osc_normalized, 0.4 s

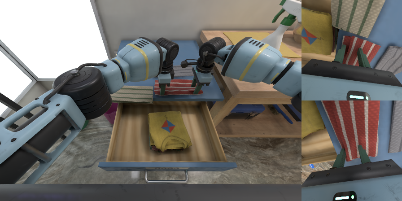R 624 -225 138, 1 1 -100, 100 3 1, 39. L 619 -57 138, 0 0 -100, 100 4 0, 37. Base. Head 0 52. Camera 207 0 570, 62 0 -79, 0 -100 0

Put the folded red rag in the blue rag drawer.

[0.000, 0.000, -0.013, 0.000, 0.000, 0.000, 0.29, 0.000, 0.001, -0.014, 0.000, 0.000, 0.000, 0.28, 0.000, 0.000, 0.000, 0.000, 0.000]
